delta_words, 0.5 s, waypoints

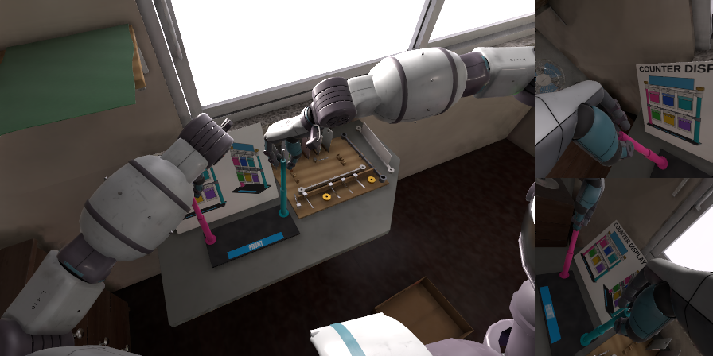R 17 571 533, 1 100 0, -86 1 50, 20, tips 21 38 153, 30 78 155, 6 79 155. L -243 573 439, 0 100 -1, 96 -1 -27, 20, tips 22 -37 153, 30 -78 155, 6 -78 154. Base. Camera 865, -4 77 64, 100 5 0

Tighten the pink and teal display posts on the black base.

R right 2 down 1 away 1 ccw 27 open 1t500500500m501500499 L left 1 up 1 near 1 ccw 6t500500500 B500500500
